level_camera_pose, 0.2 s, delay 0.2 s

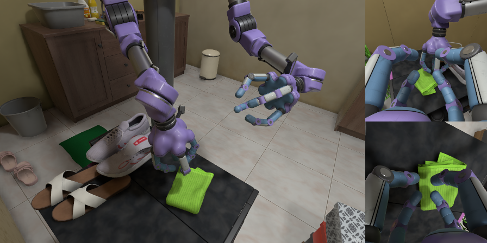R 14 490 419, 24 97 6, 44 -5 -90, 37, tips 0 -31 176, 25 0 175, 0 25 175, -25 0 175. L 198 286 468, -87 13 -47, -42 -70 57, 51, tips 0 37 179, 34 0 178, 0 -34 178, -34 0 178. Camera 572, 3 60 80, 100 -5 0
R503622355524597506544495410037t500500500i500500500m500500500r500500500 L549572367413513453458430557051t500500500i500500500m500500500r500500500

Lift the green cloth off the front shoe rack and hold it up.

R503623355524597506544495410050t500496503i509500504m500509504r491500504 L549572367412511454460429558038t500493497i491500496m500509496r509500496
